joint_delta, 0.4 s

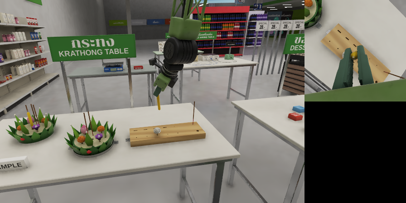R joints -5 38 131 27 -27 -40, 792 14 232, 58 -15 -80, 19 -93 32, 11. Torso joints 816. Base. Camera 327 597 490, 60 -71 -36, -77 -63 -3

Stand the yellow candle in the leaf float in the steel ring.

R433515396787539334497 B500500500
